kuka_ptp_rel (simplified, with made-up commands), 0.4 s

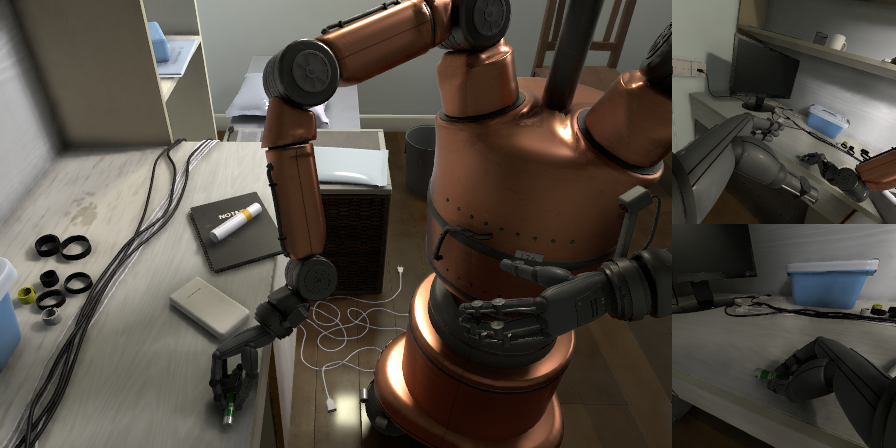R joints 28 82 13 83 3 -52 26, 635 -234 12, 67 38 -64, 51 -86 3, 2, tips 13 29 104, 13 51 105, 6 37 59, -8 34 53. L joints 3 44 -14 117 103 60 -92, 483 49 270, -10 -92 -37, -99 13 -3, 81, tips 13 10 103, 18 -89 104, 3 -89 105, -11 -90 102. Torso joints 192. Camera 909 109 680, -66 -40 -63, -53 85 1

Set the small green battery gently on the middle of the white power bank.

R: PTP_REL {A1 -0.05, A2 -1.29, A3 0.11, A4 1.51, A5 0.44, A6 -0.29, A7 -0.18}
R: GRIP(0.0)
R: SET_middle({middle_x 0.0, middle_y 0.1, middle_z -1.5})
R: SET_ring({ring_x 0.0, ring_y 0.0, ring_z -2.6})
